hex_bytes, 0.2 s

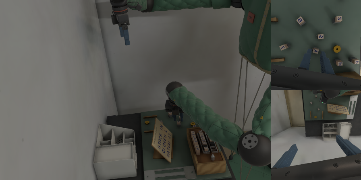R -107 433 1213, 0 100 0, 22 0 -98, 110. L 111 894 1161, 6 98 21, 96 0 -29, 25. Camera 961, -7 51 86, 99 13 0

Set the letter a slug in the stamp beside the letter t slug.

8008018008008008000007EF80786A7EA80084FC59
